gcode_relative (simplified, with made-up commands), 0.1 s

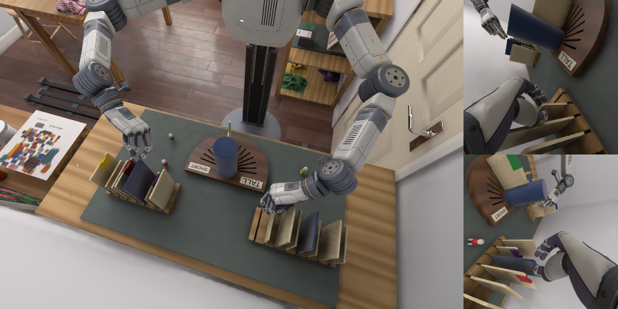R 695 -227 1086, 62 6 -78, -1 100 6, 16, tips 15 32 125, 23 62 126, 7 62 125, -10 40 67, -21 39 60. L 723 205 977, 50 -7 -87, 6 100 -4, 16, tips 15 -31 124, 24 -62 126, 6 -62 126, -10 -40 66, -21 -39 60. Base. Camera 910 128 1678, -43 -13 -89, -27 96 -1

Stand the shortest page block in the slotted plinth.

T1 G91 G1 X0.0 Y0.0 Z0.0 A0.0 B0.0 C0.0 S15.7
T2 G91 G1 X0.0 Y0.0 Z0.0 A0.0 B0.0 C0.0 S14.4
T2 M100 (thumb) 0.0 -2.6 0.0
T2 M100 (index) 0.0 3.0 0.0
T2 M100 (middle) 0.2 2.5 0.0
